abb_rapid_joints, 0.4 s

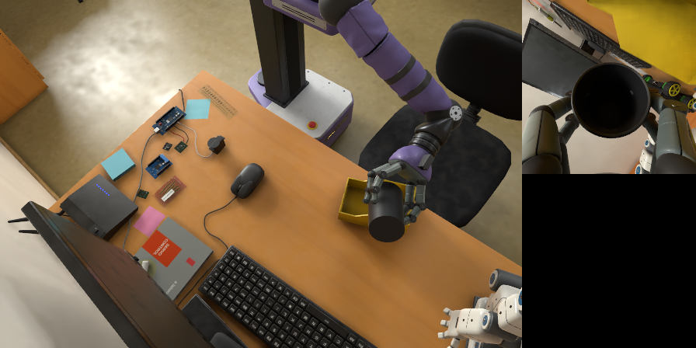R joints 55 77 48 75 -142 87 2, 594 -529 147, 6 -98 -17, 84 15 -53, 56, tips 19 -34 146, 18 38 146, -18 41 147, -18 -37 146. Torso joints 507. Camera 681 -878 923, -40 28 -87, 75 65 -13
MoveAbsJ [54.7,77.1,48.2,75.1,-142.5,86.8,2.4], vmax, fine, tool0;
g_MoveTo 56.0;
Set_thumb [18.6,-34.2,145.7];
Set_index [18.4,37.8,146.3];
Set_middle [-18.4,41.2,146.5];
Set_ring [-18.4,-37.2,146.1];
Set_torso [506.5];

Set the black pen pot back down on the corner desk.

MoveAbsJ [53.1,73.8,44.4,75.8,-138.2,84.6,-17.1], vmax, fine, tool0;
g_MoveTo 41.0;
Set_thumb [18.4,-10.4,138.9];
Set_index [18.4,0.3,134.7];
Set_middle [-18.4,3.3,135.8];
Set_ring [-18.4,-0.5,134.5];
